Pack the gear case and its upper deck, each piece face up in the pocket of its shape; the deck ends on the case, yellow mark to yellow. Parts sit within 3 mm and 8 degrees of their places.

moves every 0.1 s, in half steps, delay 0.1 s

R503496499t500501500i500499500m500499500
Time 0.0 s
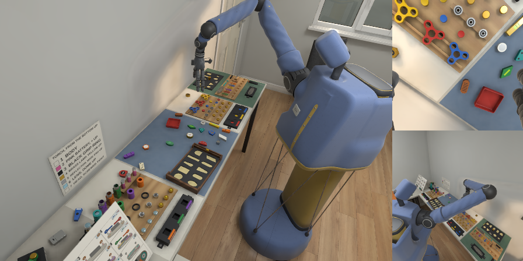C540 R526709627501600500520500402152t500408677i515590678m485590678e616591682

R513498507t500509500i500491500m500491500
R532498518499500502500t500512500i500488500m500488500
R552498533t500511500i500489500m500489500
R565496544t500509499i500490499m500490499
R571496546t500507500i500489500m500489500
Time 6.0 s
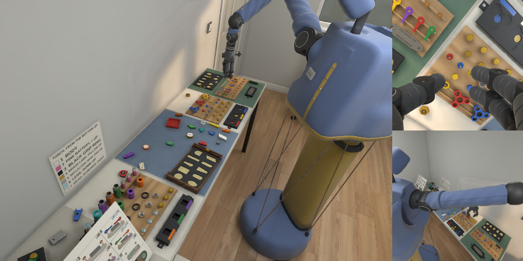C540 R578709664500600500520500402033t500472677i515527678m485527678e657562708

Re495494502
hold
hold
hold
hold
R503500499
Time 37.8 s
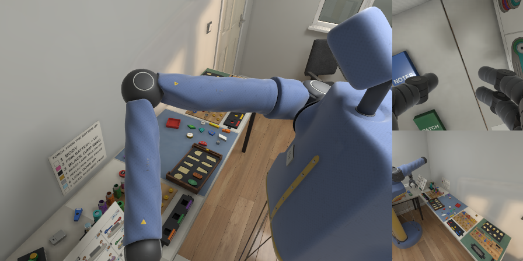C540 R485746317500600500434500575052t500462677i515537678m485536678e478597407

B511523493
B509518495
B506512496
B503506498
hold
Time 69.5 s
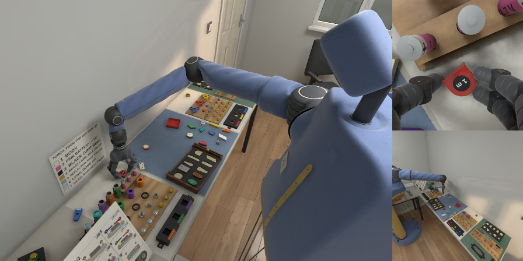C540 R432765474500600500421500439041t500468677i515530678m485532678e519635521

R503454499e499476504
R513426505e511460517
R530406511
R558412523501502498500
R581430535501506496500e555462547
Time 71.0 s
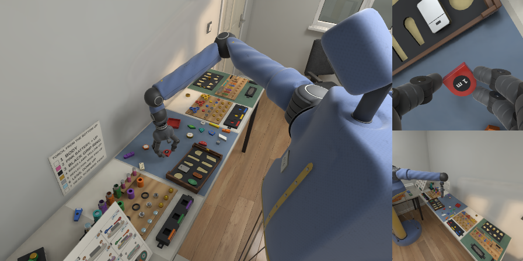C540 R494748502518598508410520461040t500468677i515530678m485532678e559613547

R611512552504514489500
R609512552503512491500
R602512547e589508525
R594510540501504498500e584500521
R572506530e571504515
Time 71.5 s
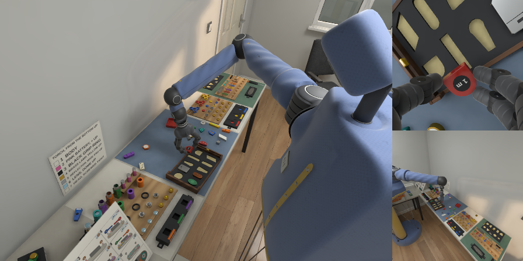C540 R523752515526596508409527470040t500468677i515530678m485532678e583615555

R546502519e550510509
R524500509e520506503
R508500503503500499500
hold
hold
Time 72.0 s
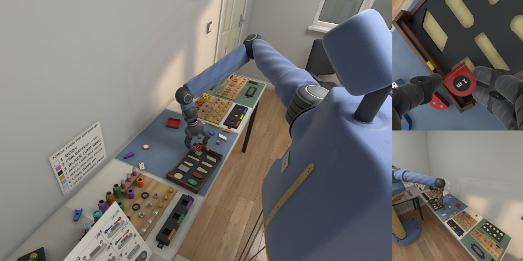C540 R531754519526596508408528471040t500468677i515530678m485532678e589616556

R503504497
R506512496
R506516496
R503514497500498500500
R501510496
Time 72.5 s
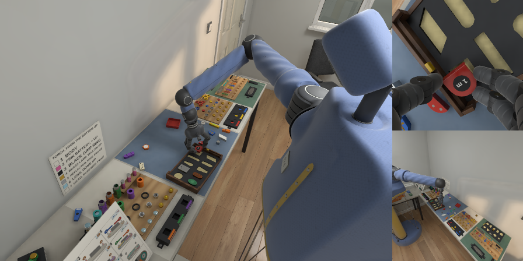C540 R532757519527596509409528471040t500468677i515530678m485532678e588617555

R501506496
R501504498
R501504498t500504499i500497500m500497500
Rt500501500i500499500m500499500
R501496496t500499500i500501500m500501500
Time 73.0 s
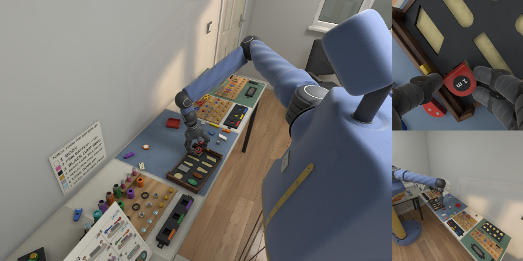C540 R532759519527596509409528470040t500468677i515530678m485532678e587618555

Rt500498500i500502500m500502500
Rt500496500i500504500m500503500
Rt500496500i500505500m500505500
Rt500496500m500503500
Rt500496500m500501500
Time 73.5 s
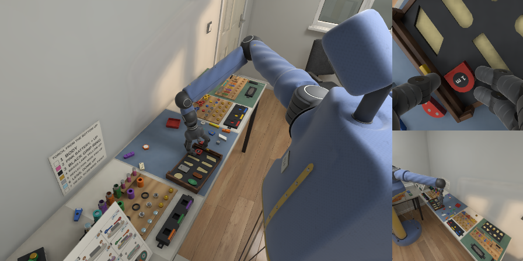C540 R532759519527596509409528470048t500465677i515534678m485536678e587618555

Rt500496500
hold
Rt500498500
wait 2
R502478501t500502499i500498499m500498499
R499460508499498502500t500505499i500495499m500495499
R490458535498488506500t500506499
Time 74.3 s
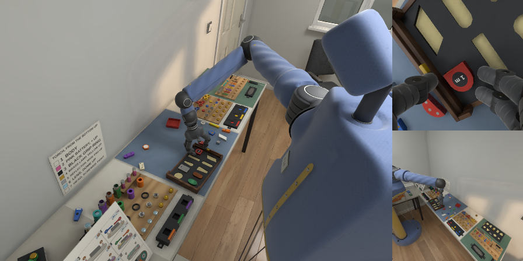C540 R532758519527596509409528470051t500462677i515536678m485536678e588617555

R482468564494474511500
R478482579492458516500t500498501i500502501m500502501
R476494585489448519500t500497501
R476504585487444519500
R474510584487444519500m500501500
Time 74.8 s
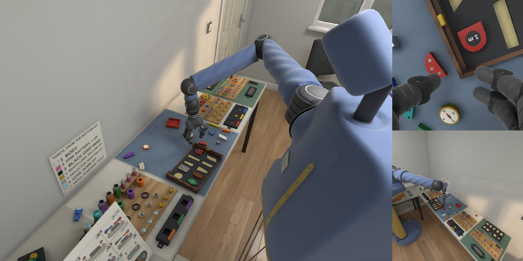C540 R526752538511599507422513439047t500465677i515534678m485534678e609616557

R475512582488450515500
R477512577490460511500
R481512559495476507500
R488508540
R493502519
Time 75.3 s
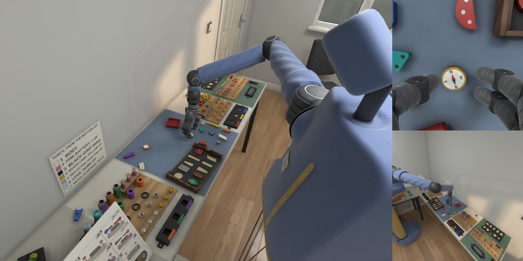C540 R520756556501600499446500416048t500464677i515534678m485534678e614617557

R499498504
hold
hold
R502512494500488500500
R501526492500476500500
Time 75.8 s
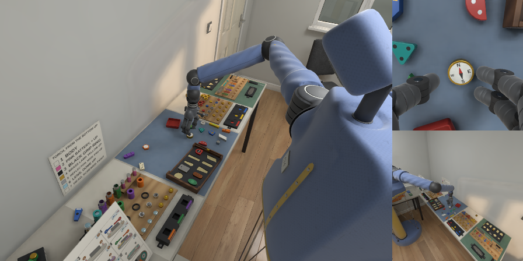C540 R519756559500600500447500415048t500464677i515534678m485534678e614617557

R500530494500478500500
R501524496500488500500t500504500i500495500m500495500
R503516497t500505500i500494500
R503510497501498503500t500505500m500494500
Rt500505500i500494500m500494500
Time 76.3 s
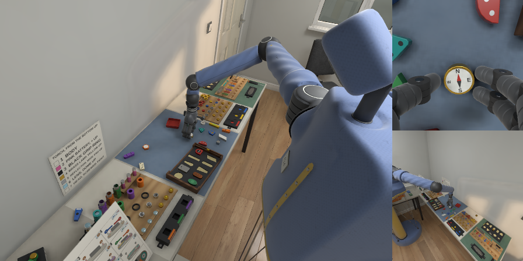C540 R519764558501600500459500409042t500467677i515531678m485531678e610618557

R501498496500500500500t500502500i500494500m500494500
Ri500498499m500499499
R501498498t500505498i500497498m500497498
Rt500506498
Rt500507498i500496499m500496499
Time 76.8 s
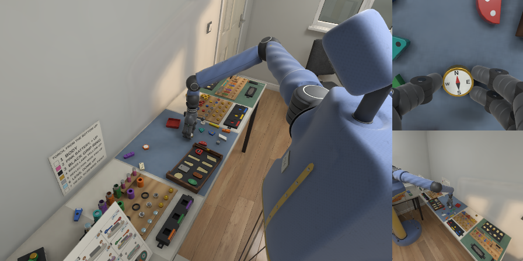C540 R519765558500600500459500409037t500469677i515528678m485528678e610618557

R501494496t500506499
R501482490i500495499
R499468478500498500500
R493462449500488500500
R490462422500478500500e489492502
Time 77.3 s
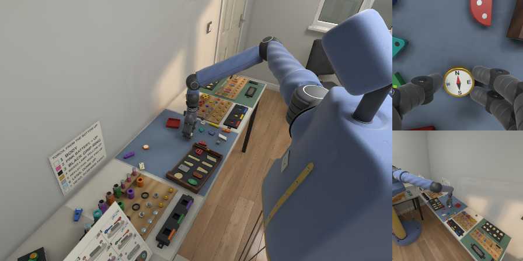C540 R518760553500600500463500407036t500470677i515528678m485528678e611618557

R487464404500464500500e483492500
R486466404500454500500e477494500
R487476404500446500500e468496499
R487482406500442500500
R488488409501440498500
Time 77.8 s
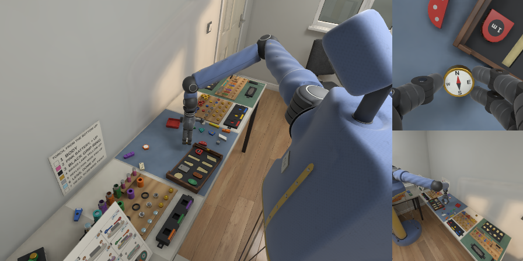C540 R514753528500600501506501400034t500471676i515527678m485528678e605616557

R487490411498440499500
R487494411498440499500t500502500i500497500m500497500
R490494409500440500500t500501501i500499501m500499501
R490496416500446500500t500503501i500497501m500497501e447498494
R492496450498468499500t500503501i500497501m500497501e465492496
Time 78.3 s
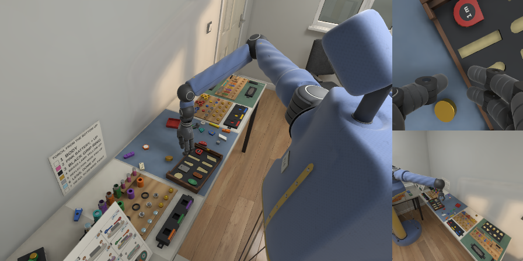C540 R510752505500600501557501418024t500476676i515523678m485524678e591616556

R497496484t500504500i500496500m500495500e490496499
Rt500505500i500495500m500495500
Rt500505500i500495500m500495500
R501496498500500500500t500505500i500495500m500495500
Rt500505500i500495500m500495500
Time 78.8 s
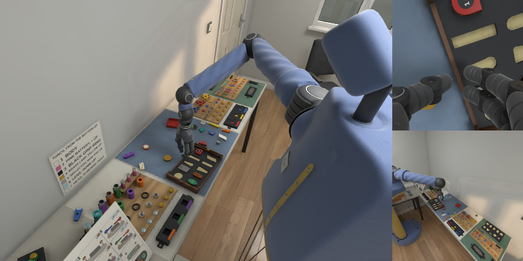C540 R510752503500600500561500421011t500483677i515516678m485517678e589615556

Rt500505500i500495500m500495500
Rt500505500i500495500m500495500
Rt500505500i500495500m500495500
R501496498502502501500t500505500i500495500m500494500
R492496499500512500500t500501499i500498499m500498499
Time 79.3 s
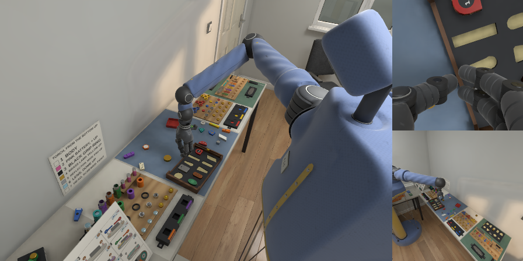C540 R509752503500600500560500420000t500490677i515509678m485510678e588615556

R482496498500526500500t500504498i500496498m500496498
R475496499500548500500t500505498i500496498m500496498
R475496499500568500500t500504499i500497499m500497499
R477496500500582500500t500495501i500505501m500505501e484500498
R477496500499588502500t500481502i500518502m500518502e480496495
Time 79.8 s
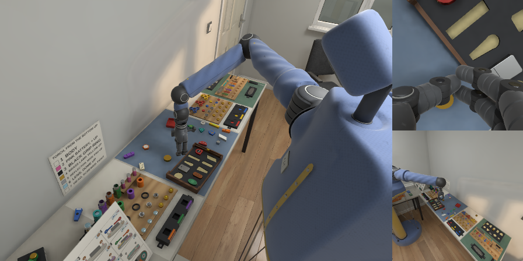C540 R504752504501600500523500403000t500493675i515507677m485507677e584616555

R477498500499590502500t500476501i500521501m500522501e484500497
R479500499500590500500t500476500i500523500m500523500
R481500500500590500500
R478500501500592500500t500493500
R479504499500592500500e480506495
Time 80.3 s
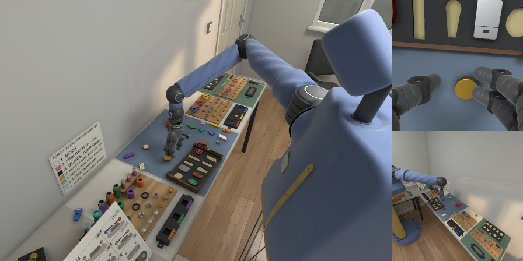C540 R497752505500600500436500423046t500464676i515533678m485533678e579617554

R477504500500590500500e479504494
R475504499502584501500e479508494
R475506499502574501500e480510495
R475508499499550502500e479510493
R475508499499528502500
